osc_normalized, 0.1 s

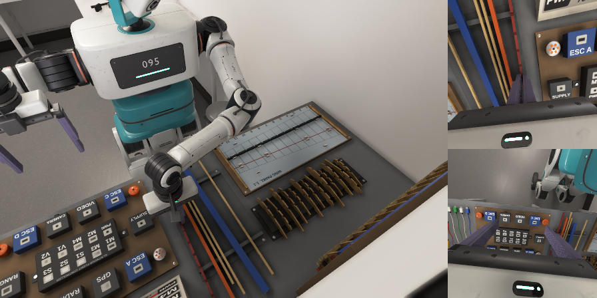R 270 -316 1052, 0 0 -100, 0 100 0, 128. L 469 -86 833, 0 0 -100, 0 -100 0, 5. Base. Camera 799 -117 1535, -56 30 -77, 47 88 1

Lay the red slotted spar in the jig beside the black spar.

[0.000, 0.000, 0.000, 0.000, 0.000, 0.000, -1.00, -0.002, 0.014, 0.056, 0.000, 0.000, 0.014, 0.99, 0.000, 0.000, 0.000]
